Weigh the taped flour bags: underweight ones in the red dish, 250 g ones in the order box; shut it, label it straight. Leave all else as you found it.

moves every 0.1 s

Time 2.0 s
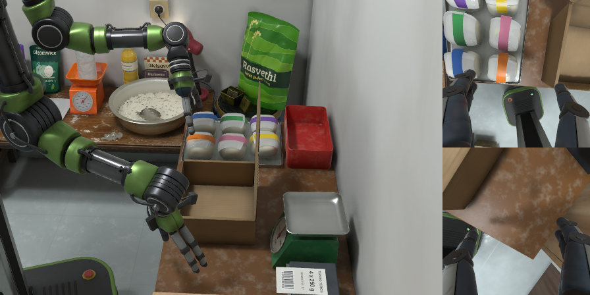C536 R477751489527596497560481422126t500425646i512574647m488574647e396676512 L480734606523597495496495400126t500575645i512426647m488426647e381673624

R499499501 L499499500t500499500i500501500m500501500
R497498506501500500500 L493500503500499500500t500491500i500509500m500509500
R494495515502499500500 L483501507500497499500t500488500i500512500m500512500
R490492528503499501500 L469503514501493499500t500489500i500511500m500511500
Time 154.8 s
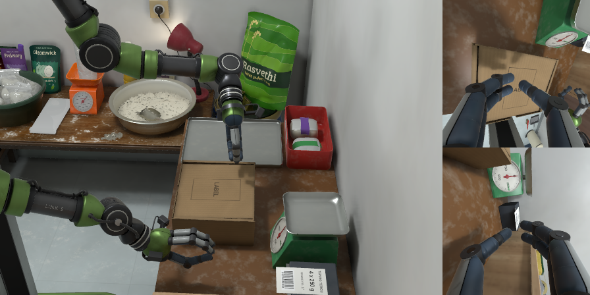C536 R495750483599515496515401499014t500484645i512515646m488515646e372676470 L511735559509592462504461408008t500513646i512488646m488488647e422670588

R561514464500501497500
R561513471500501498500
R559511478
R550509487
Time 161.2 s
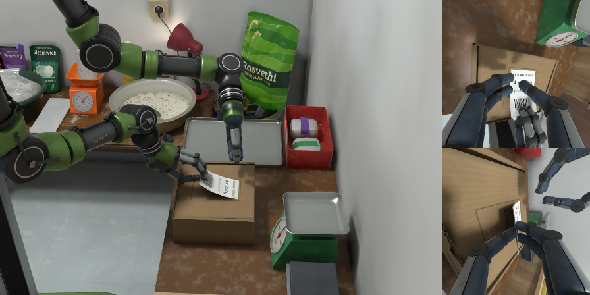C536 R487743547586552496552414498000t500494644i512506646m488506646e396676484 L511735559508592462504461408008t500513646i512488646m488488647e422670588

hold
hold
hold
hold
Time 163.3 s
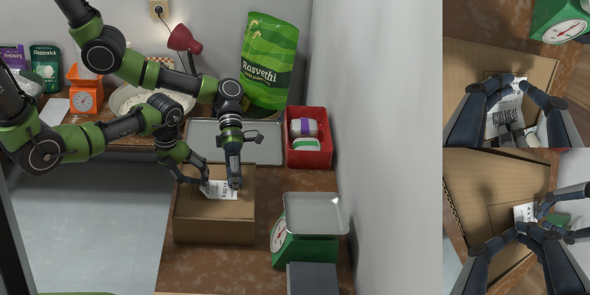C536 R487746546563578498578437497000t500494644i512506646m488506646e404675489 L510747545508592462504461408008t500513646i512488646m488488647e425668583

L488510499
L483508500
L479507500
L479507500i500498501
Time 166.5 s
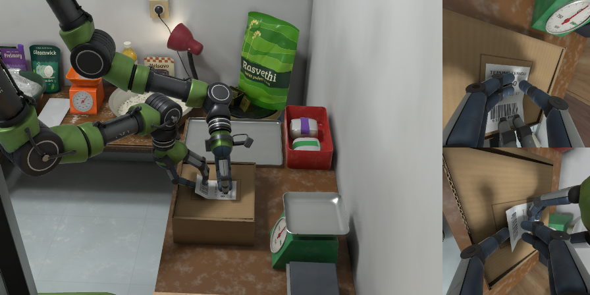C536 R485746546562578498578438497017t500482646i512516647m488516647e403675488 L503749544509592461504461408006t500513646i512489646m488490646e418671583

R493498501 Li500483504m500472506
R492498501t500501499 Lm500471506
Li500482504
R495499500500500501500 Li500484504m500472506
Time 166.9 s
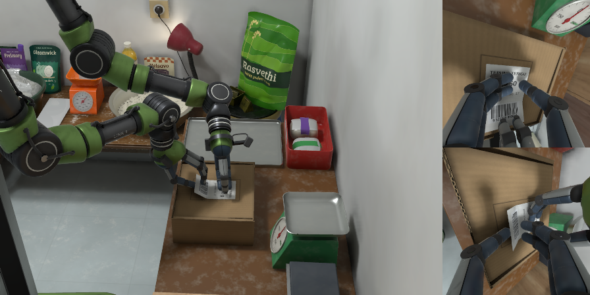C536 R484746546562578498578438497016t500483646i512516647m488516647e402675488 L503749544509592461504461408009t500513646i512486647m488487646e417671583

R496499500t500501499 Li500485504
Li500486504
hold
Lm500474506
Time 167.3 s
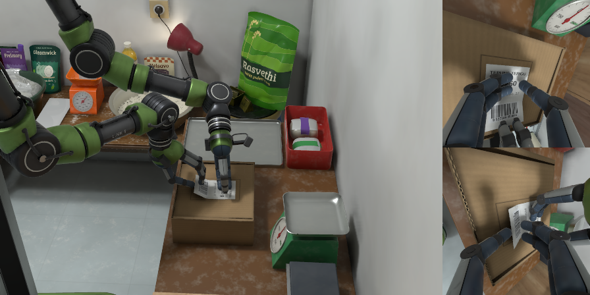C536 R483746546562579498579438497015t500484645i512516647m488516647e402675488 L503749544509592461504461408009t500513646i512486647m488487646e418671583

Li500487504
Rt500499501
R501500501 Li500488504
R501500501
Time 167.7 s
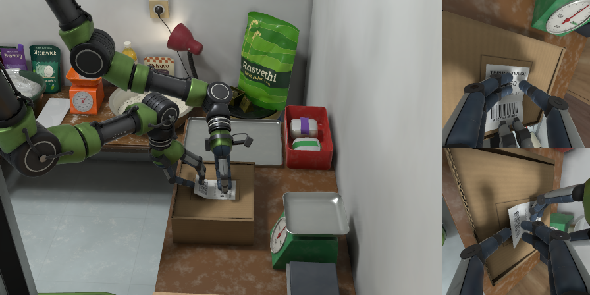C536 R483746546561579498579438497016t500483646i512516647m488516647e402675488 L503749544509592461504461408009t500513646i512486647m488487646e418671583

hold
Li500489504
hold
hold
R499500501t500493500i500508500m500508500 Li500490504m500474507
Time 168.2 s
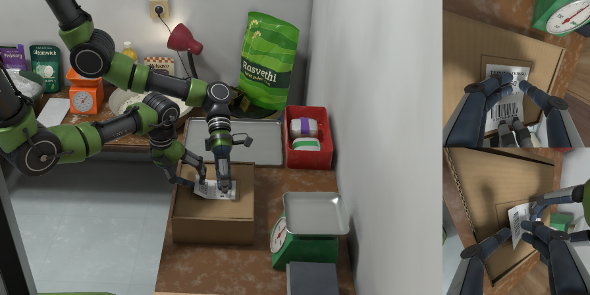C536 R484746547561579498579438497016t500482646i512516647m488516647e403675488 L503749544509592461504461408009t500513646i512486647m488487646e418671583

R498500501t500484500i500516500m500517500
R496500500t500479500i500521500m500521500
R496500500 Li500490503m500474506
R496500500 L495509500i500490503
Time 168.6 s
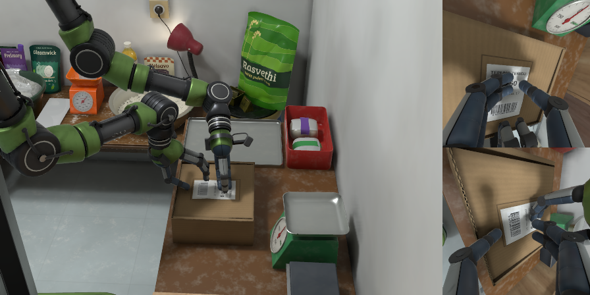C536 R483746547562579498579438497052t500466646i512535647m488535647e402675488 L503748544509592461504461408008t500513646i512487648m488488647e418671583

R494501500t500493500 Li500491503
R486499500t500493500m500502500 L495508500
R476494499t500492500 L494507500
R465485493500500501500t500491500 L488507501
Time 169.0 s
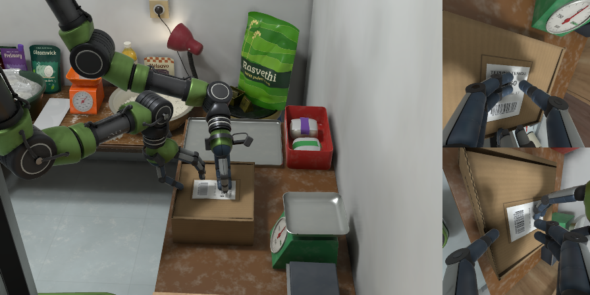C536 R478745547561579498579439497060t500461646i512537647m488538647e400675486 L503748544509592461504461408009t500513646i512486648m488488647e417671583

R459475484 L482507501i500492502
R462464472500500502500t500500499 L475507502m500475505
R467458462500501503500t500503500 L470507501i500494501
R474456457500501504500 L469507501
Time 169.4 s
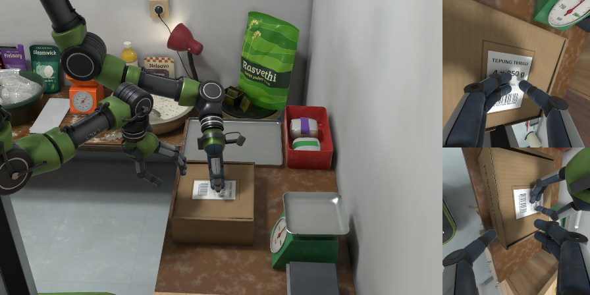C536 R466734538559580498580441497062t500459645i512537647m488538647e390677476 L497748545509592462504461408011t500513646i512483648m488485648e411673583

R479457457501501504500 L471507502i500497500m500478504
R484464463500501504500t500501500 L476507510m500479504
R488473472t500501500 L483507517i500500499m500481504
R492483483 L497506520i500501500
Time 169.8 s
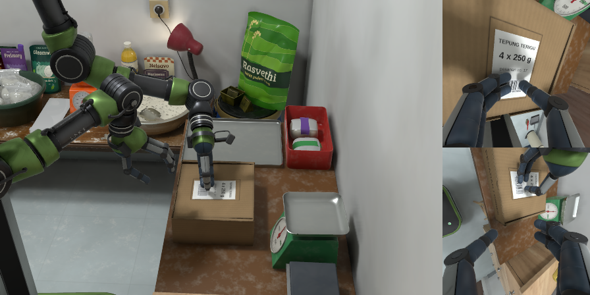C536 R461723526556583499583444496060t500460645i512537647m488538647e382677469 L491748547509592462504461408011t500513646i512483647m488485648e404675584

L512505518i500502500m500481504
R498497497500500500500 L526504512m500481504
L534504506i500502500
L538503502m500481504
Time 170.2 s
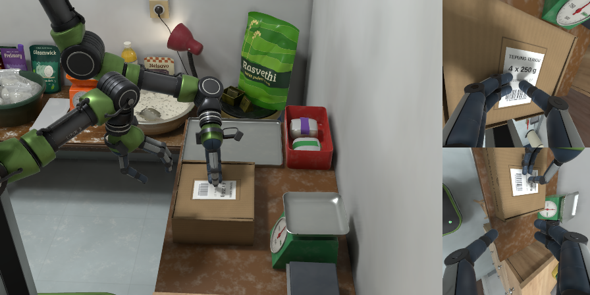C536 R460721525556583499583444496060t500461645i512537647m488538647e381677468 L498749551508592461504461408010t500513646i512486647m488486647e411673585

R501500500 L539503498i500502500m500482504
L532504490i500502499
L525504481m500483505
L514504472
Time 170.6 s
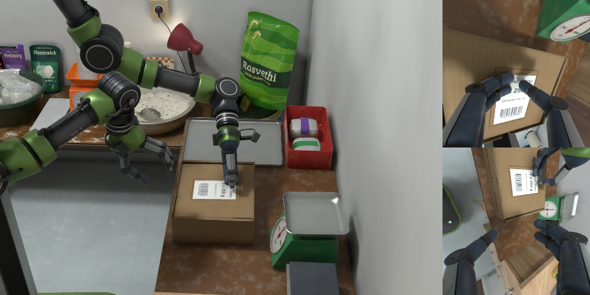C536 R461721525556583499583444496060t500461645i512537647m488538647e381677468 L508748548508592462505461408009t500513646i512488647m488485647e424669585

L505504466m500484505
L492505468m500486504
L480507474m500488504
L468507483m500490504
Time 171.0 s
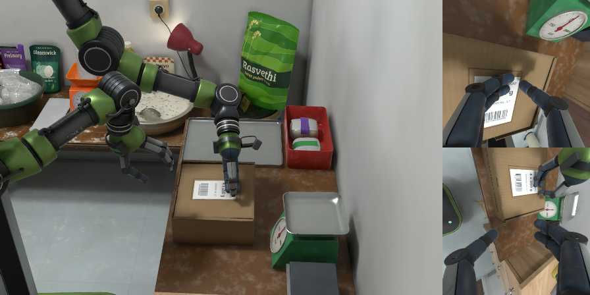C536 R461721525556583499583444496060t500461645i512537647m488538647e381677468 L507748539508592462504462408010t500513646i512488646m488484647e424669582

L461507492m500491504
L457507498m500490504
L458505501m500489504
L461500502m500489504
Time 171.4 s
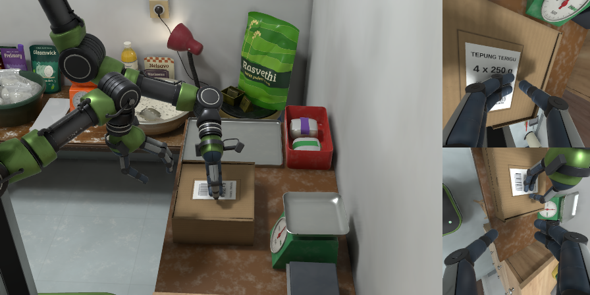C536 R461721525556583499583444496060t500461645i512537647m488538647e381677467 L496749538509592462504462408008t500513646i512488646m488487647e411674582

L467493502
L477485501
L487480500m500493502
L494482500m500503499
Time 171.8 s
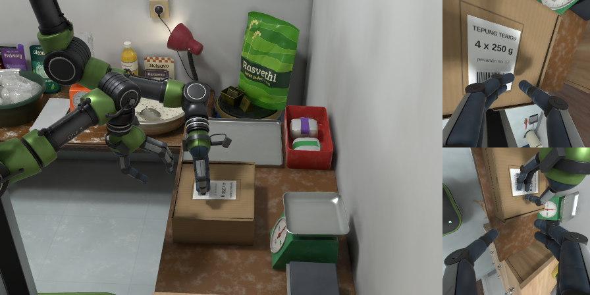C536 R461721525556583499583444496060t500461645i512537647m488538647e381677467 L489744538509592462504461408013t500513646i512488646m488477651e401676583

R499500500 Lm500509496
L498496500m500510496
Lm500507497
hold
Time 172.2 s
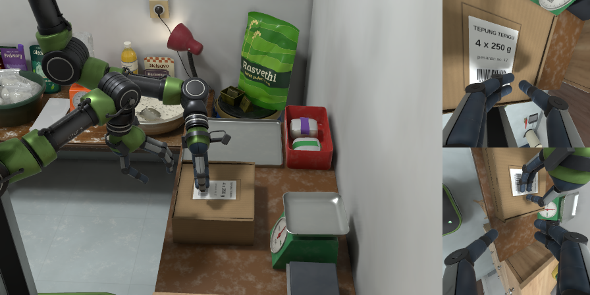C536 R461721525556583499583444496060t500461645i512537647m488538647e381677467 L488743539508592462504461408008t500513646i512488646m488487647e399676583

hold
hold
hold
R498500499
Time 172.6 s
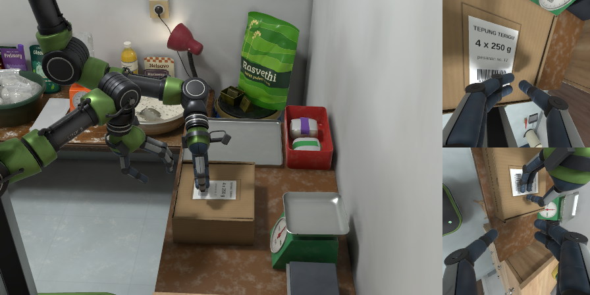C536 R461721525556583499583444496060t500461645i512537647m488538647e381677467 L488743539508592462504461408008t500513646i512488646m488487647e399676583

R497500499
hold
hold
R499499500
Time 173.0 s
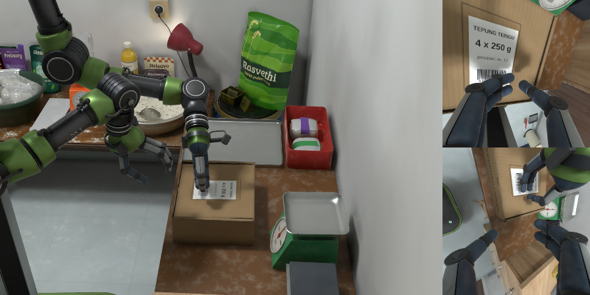C536 R460722525556583499583444496060t500461645i512537647m488538647e381677467 L488743539508592462504461408008t500513646i512488646m488487647e400676583

hold
hold
L498493509t500505500i500495500m500496500
L496486519t500513500i500486500m500487500
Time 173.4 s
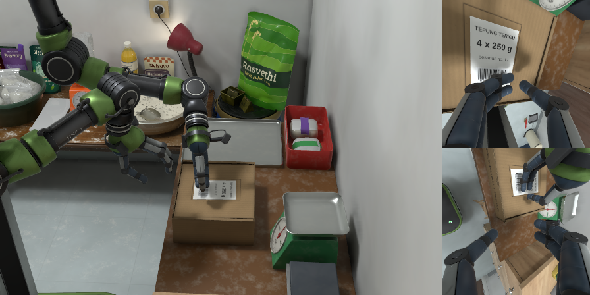C536 R460721525556583499583444496060t500461645i512537647m488538647e381677467 L488742540508592462504461408012t500515646i512486646m488486647e399676583

L494476534t500518500i500482500m500482500
L492469543
L491465549
L491466549m500497500
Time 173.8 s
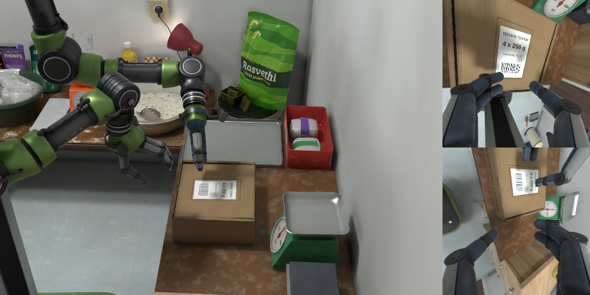C536 R460721525556583499583444496060t500461645i512537647m488538647e381677467 L486732553509592461504461408044t500531646i512471646m488470647e395677584

L493471542
L494478532
L496486519
hold
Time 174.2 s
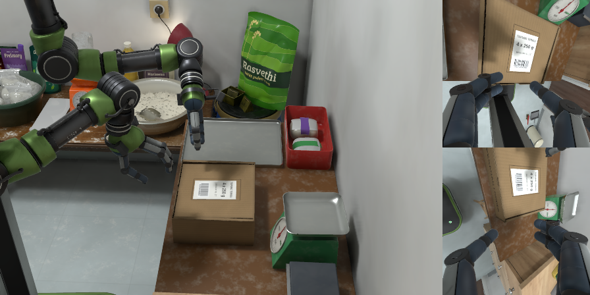C536 R460721525556583499583444496060t500461645i512537647m488538647e381677467 L484725563509592461504461408045t500532646i512470646m488470647e394677585

hold
hold
hold
hold
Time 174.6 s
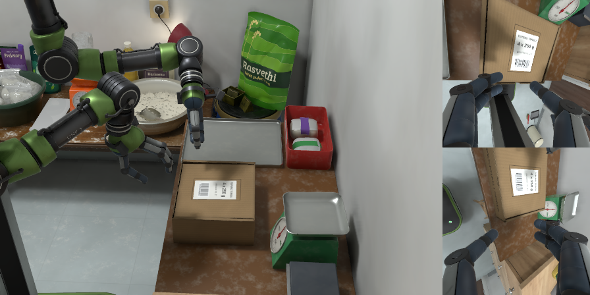C536 R460721525556583499583444496060t500461645i512537647m488538647e381677467 L484725564508592462504461408045t500532646i512470646m488470647e394677586

hold
hold
hold
hold
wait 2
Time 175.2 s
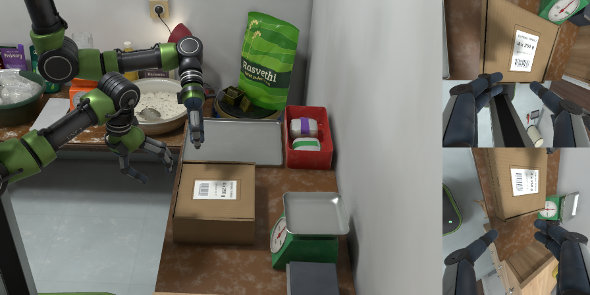C536 R460721525556583499583444496060t500461645i512537647m488538647e381677467 L484725564508592462504461408045t500532646i512470646m488470647e394677586

hold
hold
hold
hold
hold
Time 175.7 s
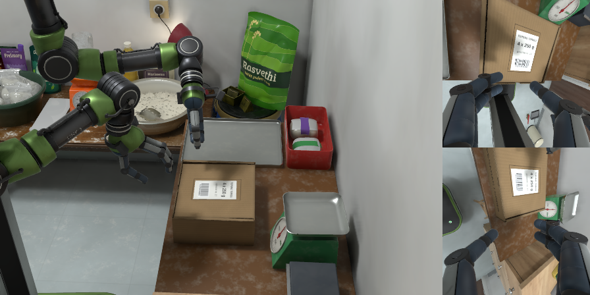C536 R460721525556583499583444496060t500461645i512537647m488538647e381677467 L484725564508592462504461408045t500532646i512470646m488470647e394677586

hold
hold
hold
hold
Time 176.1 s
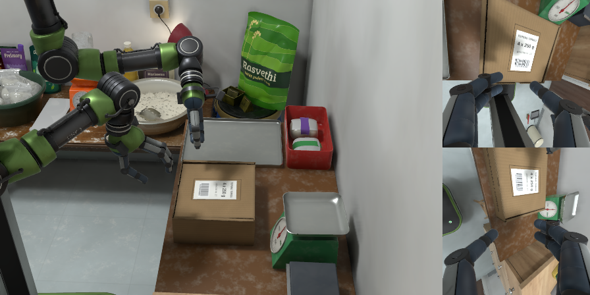C536 R460721525556583499583444496060t500461645i512537647m488538647e381677467 L484725564508592462504461408045t500532646i512470646m488470647e394677586

hold
hold
hold
hold
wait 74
done
